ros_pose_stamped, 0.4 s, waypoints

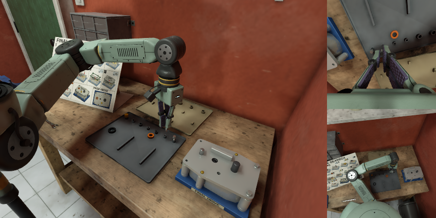R 645 31 79, 0 -1 -100, -19 98 -1, 6. Base. Camera 410 -372 432, 40 74 -54, 89 -46 4
pose: {position: {x: 0.6447, y: 0.0308, z: 0.0790}, orientation: {x: -0.097, y: 0.995, z: -0.003, w: 0.001}}
gripper: {position: 0.0064}
base: {forward: 0.0000, left: 0.0000, turn_left: 0.000}

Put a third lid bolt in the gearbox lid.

pose: {position: {x: 0.6531, y: 0.0119, z: 0.0892}, orientation: {x: -0.414, y: 0.910, z: -0.002, w: -0.001}}
gripper: {position: 0.0004}
base: {forward: -0.0001, left: 0.0000, turn_left: 0.000}
